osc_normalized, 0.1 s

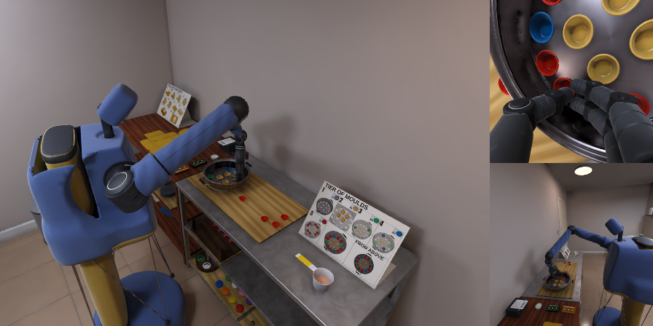R 721 108 55, -15 -29 -94, 43 84 -33, 0, tips 0 -9 176, 15 8 178, -15 9 178. Base. Camera 60 -1252 1093, 39 76 -52, 90 -44 2

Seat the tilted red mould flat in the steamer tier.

[-0.005, -0.006, -0.001, 0.000, 0.000, 0.000, 1.00, 0.000, 0.000, 0.000, 0.000, 0.000, 0.000, 0.000, 0.000, 0.000, 0.000, 0.000, 0.000]
